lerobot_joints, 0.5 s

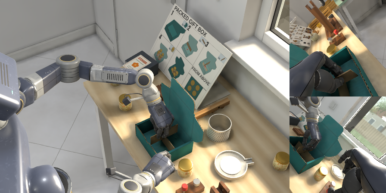R joints 81 103 -110 131 7 -23 90, 452 -188 981, 42 18 -89, 81 37 46, 45, tips 13 5 121, 15 88 122, 6 44 74, -10 40 67, -21 39 60. L joints 21 75 -82 59 105 -64 -58, 565 10 872, 1 -5 -100, -5 100 -5, 0, tips 16 -38 124, 25 -51 126, 7 -52 125, -10 -43 57, -22 -41 52. Torso joints 538. Base. Camera 60 -774 2104, 33 59 -74, 86 -50 -1
{"right_j1.pos": 80.6, "right_j2.pos": 103.3, "right_j3.pos": -110.0, "right_j4.pos": 131.1, "right_j5.pos": 6.9, "right_j6.pos": -22.8, "right_j7.pos": 89.9, "right_grip.pos": 47, "right_thumb_x.pos": 13.5, "right_thumb_y.pos": 5.4, "right_thumb_z.pos": 121.4, "right_index_x.pos": 15.4, "right_index_y.pos": 87.9, "right_index_z.pos": 122.3, "right_middle_x.pos": 6.0, "right_middle_y.pos": 43.5, "right_middle_z.pos": 73.9, "right_ring_x.pos": -10.2, "right_ring_y.pos": 40.4, "right_ring_z.pos": 66.5, "right_little_x.pos": -21.1, "right_little_y.pos": 38.8, "right_little_z.pos": 59.6, "left_j1.pos": 21.1, "left_j2.pos": 74.6, "left_j3.pos": -82.2, "left_j4.pos": 59.5, "left_j5.pos": 105.1, "left_j6.pos": -63.9, "left_j7.pos": -57.8, "left_grip.pos": 0, "left_thumb_x.pos": 15.8, "left_thumb_y.pos": -37.6, "left_thumb_z.pos": 124.0, "left_index_x.pos": 24.8, "left_index_y.pos": -50.9, "left_index_z.pos": 125.9, "left_middle_x.pos": 6.8, "left_middle_y.pos": -52.4, "left_middle_z.pos": 125.3, "left_ring_x.pos": -10.4, "left_ring_y.pos": -42.6, "left_ring_z.pos": 57.2, "left_little_x.pos": -21.7, "left_little_y.pos": -41.2, "left_little_z.pos": 52.0, "t1.pos": 537.9, "forward.pos": 0.0, "left.pos": 0.0, "turn_left.pos": 0.0}

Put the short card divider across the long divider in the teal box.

{"right_j1.pos": 80.6, "right_j2.pos": 103.5, "right_j3.pos": -109.9, "right_j4.pos": 131.1, "right_j5.pos": 7.0, "right_j6.pos": -22.7, "right_j7.pos": 89.9, "right_grip.pos": 48, "right_thumb_x.pos": 13.4, "right_thumb_y.pos": 5.4, "right_thumb_z.pos": 121.4, "right_index_x.pos": 14.9, "right_index_y.pos": 88.1, "right_index_z.pos": 122.6, "right_middle_x.pos": 6.0, "right_middle_y.pos": 43.9, "right_middle_z.pos": 73.4, "right_ring_x.pos": -10.3, "right_ring_y.pos": 40.6, "right_ring_z.pos": 66.0, "right_little_x.pos": -20.9, "right_little_y.pos": 39.3, "right_little_z.pos": 59.4, "left_j1.pos": 20.6, "left_j2.pos": 71.7, "left_j3.pos": -83.8, "left_j4.pos": 57.3, "left_j5.pos": 105.0, "left_j6.pos": -61.4, "left_j7.pos": -60.8, "left_grip.pos": 0, "left_thumb_x.pos": 16.3, "left_thumb_y.pos": -41.6, "left_thumb_z.pos": 123.0, "left_index_x.pos": 24.3, "left_index_y.pos": -48.9, "left_index_z.pos": 125.4, "left_middle_x.pos": 6.3, "left_middle_y.pos": -50.3, "left_middle_z.pos": 124.8, "left_ring_x.pos": -10.5, "left_ring_y.pos": -42.8, "left_ring_z.pos": 56.9, "left_little_x.pos": -21.3, "left_little_y.pos": -41.2, "left_little_z.pos": 52.0, "t1.pos": 537.0, "forward.pos": 0.0, "left.pos": 0.1, "turn_left.pos": 0.0}
